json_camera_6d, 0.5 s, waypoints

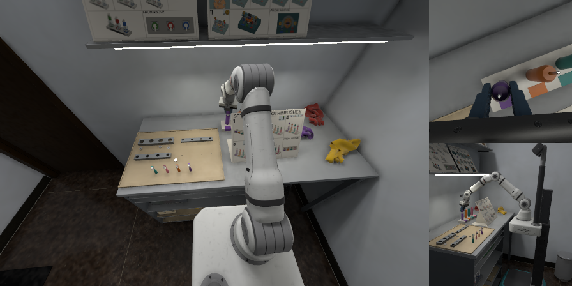R 94 -216 967, 9 29 95, 97 18 -14, 28. Base. Camera 759, 0 -63 -77
{"arm": {"position": [0.094, -0.216, 0.967], "rotation": [0.209, -0.941, 0.266, 0.974, 0.175, -0.144], "gripper": 0.028}, "base": [0.000, 0.000, 0.000]}

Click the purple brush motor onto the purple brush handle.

{"arm": {"position": [0.094, -0.203, 0.982], "rotation": [0.209, -0.941, 0.266, 0.974, 0.175, -0.144], "gripper": 0.000}, "base": [0.000, 0.000, 0.000]}
